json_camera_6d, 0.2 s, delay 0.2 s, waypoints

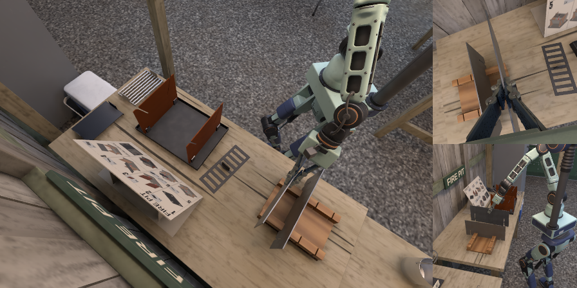R 251 124 718, -33 71 61, -77 -58 26, 2. Base. Camera 906, 6 -44 -90
{"arm": {"position": [0.251, 0.124, 0.718], "rotation": [-0.546, 0.385, -0.744, -0.769, -0.584, 0.261], "gripper": 0.002}, "base": [0.000, 0.000, 0.000]}

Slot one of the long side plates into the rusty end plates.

{"arm": {"position": [0.206, 0.039, 0.704], "rotation": [-0.692, 0.211, -0.690, -0.603, -0.694, 0.393], "gripper": 0.000}, "base": [0.000, 0.000, 0.000]}
